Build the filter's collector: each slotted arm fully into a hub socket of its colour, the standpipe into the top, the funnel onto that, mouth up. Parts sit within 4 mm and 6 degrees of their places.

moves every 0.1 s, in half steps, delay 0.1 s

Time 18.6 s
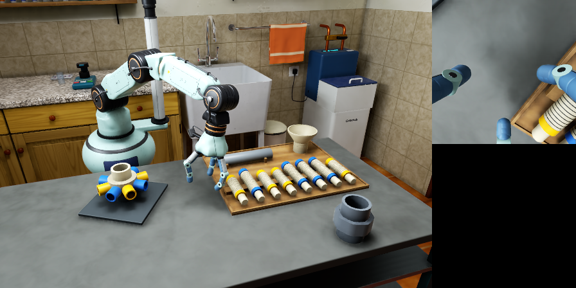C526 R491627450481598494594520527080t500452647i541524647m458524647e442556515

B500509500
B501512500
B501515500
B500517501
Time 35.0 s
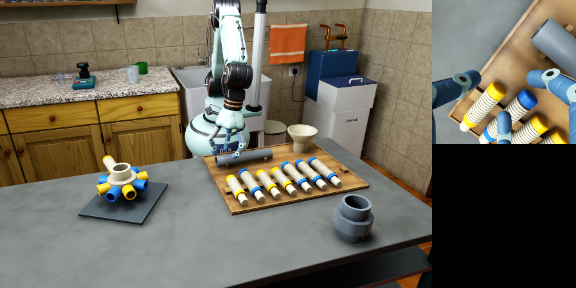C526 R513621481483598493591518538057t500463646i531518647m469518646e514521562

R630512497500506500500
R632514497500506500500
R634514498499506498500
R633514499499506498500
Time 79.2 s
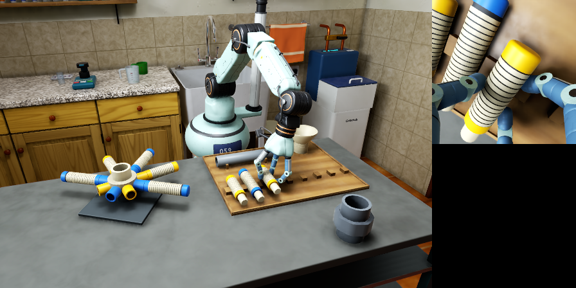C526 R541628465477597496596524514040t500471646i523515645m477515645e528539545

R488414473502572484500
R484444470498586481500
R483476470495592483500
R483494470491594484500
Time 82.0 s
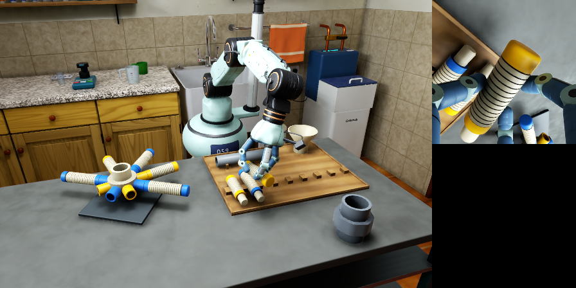C526 R524615438472594481420466451039t500470646i522515645m478515645e519550534

B499477500
B499474500
B499472501
B498469501
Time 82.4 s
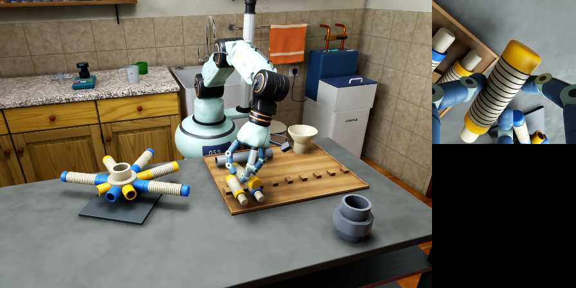C526 R512615434472594481420466451039t500470646i522515645m478515645e509550530

B498467500
B499466500
Ri489487494m510490496 B499464500
B498463500
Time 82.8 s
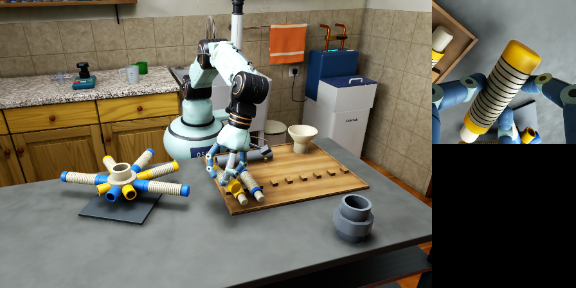C526 R499615431472594481420466451039t500470646i522515645m478515645e494550526

B498462500
Ri487491494m512491494 B498462501
B498462501
B498463500
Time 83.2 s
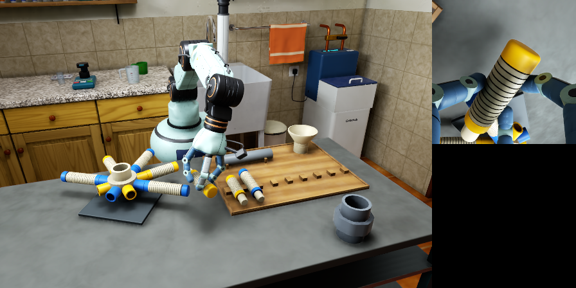C526 R481615425472594481420466451039t500470646i522515645m478515645e478550522

B499463500
B499464500
B498466501
B498468501
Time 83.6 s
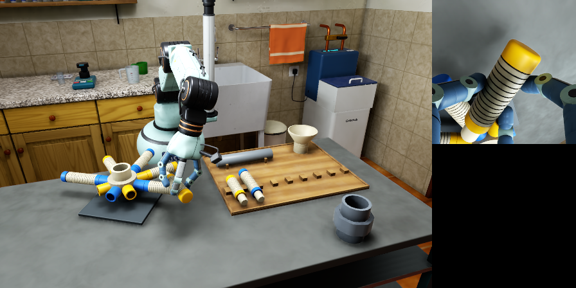C526 R468615421472594481420466451039t500470646i522515645m479515645e463550517

B499470500
B499473500
B499476500
B499478500
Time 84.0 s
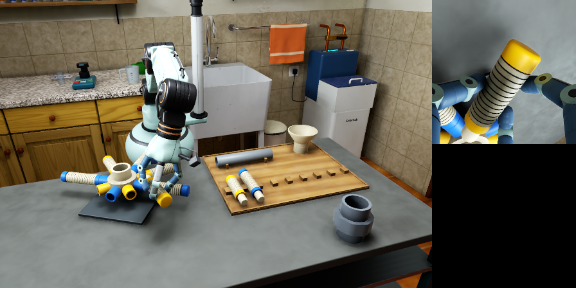C526 R456615418472594481420466451039t500470646i522515645m479515645e451550514

B499481500
B499485500
B499489500
B500493500
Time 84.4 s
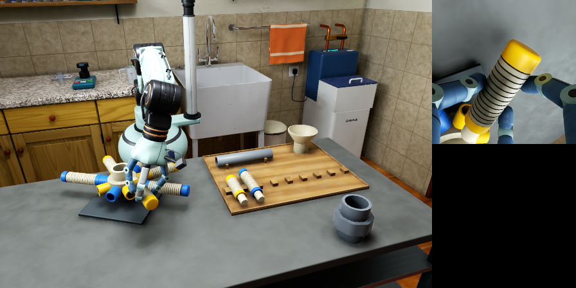C526 R449615416472594481420466451039t500470646i522515645m479515645e444550512

B500496500
hold
hold
hold
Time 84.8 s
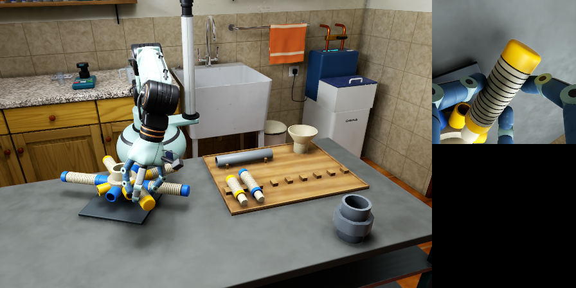C526 R449615416472594481420466451039t500470646i522515645m479515645e443550512

R497510499
R495522498
R493526499501502502500
R495524498
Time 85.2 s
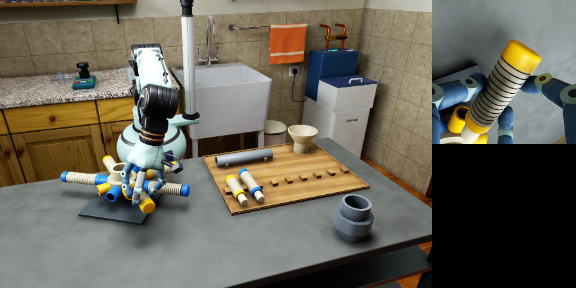C526 R448619416471594481420466451039t500470646i522515645m479515645e443551511

R497514499
hold
hold
hold
R501512502
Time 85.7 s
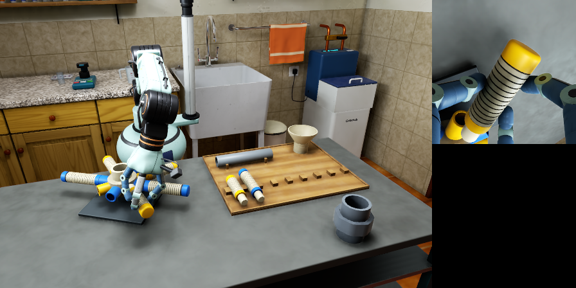C526 R447621416471594481420466451039t500470646i522515645m479515645e443551511

R501524502
R501532502
R500534504
R499528507
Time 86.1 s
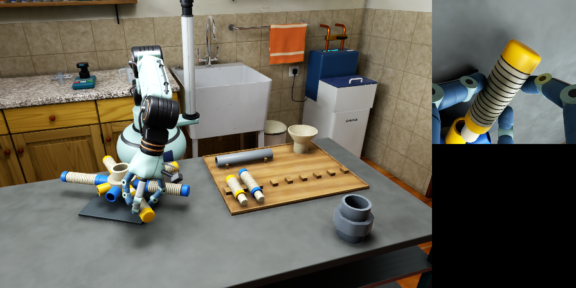C526 R447627416471594481420466451039t500470646i522515645m479515645e443552510

R497518508
R495510509
R491506510
R492502512
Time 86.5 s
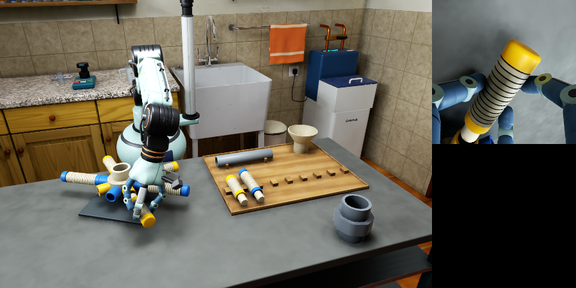C526 R447630418471594481420466451039t500470646i522515645m479515645e443550511

R491500515
R486498523500502500500
R482500530
R479500531i489491495m508490496
